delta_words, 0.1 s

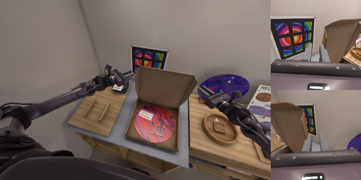R 386 478 424, -40 10 91, 92 0 40, 20. L -28 459 543, 82 10 56, 56 1 -83, 20. Base. Head 17 49. Camera 1580, 0 75 66, 100 0 0

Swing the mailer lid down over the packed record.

R right 1 up 15 away 9 tipnear 2 ccw 2 tipright 1 L right 4 down 5 away 10 tipnear 2 cw 3 tipleft 2 B500500500
